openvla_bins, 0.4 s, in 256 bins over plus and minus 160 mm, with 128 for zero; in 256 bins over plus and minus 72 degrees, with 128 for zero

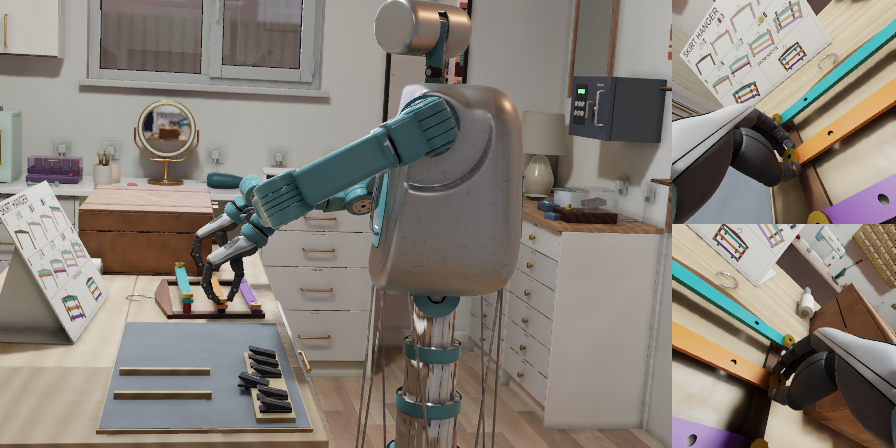R -318 107 2339, -5 99 15, -100 -5 1, 16, tips 14 31 124, 24 61 125, 6 63 125. L -249 158 2032, -6 99 15, 95 1 32, 17, tips 16 -30 124, 23 -63 125, 7 -62 125. Base. Camera 530, 5 -99 -15

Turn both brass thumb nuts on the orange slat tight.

127 128 128 124 199 139 2 128 128 128 128 128 128 128 128 128 129 129 128 124 199 138 4 128 126 128 128 128 128 127 129 127 128 128 128
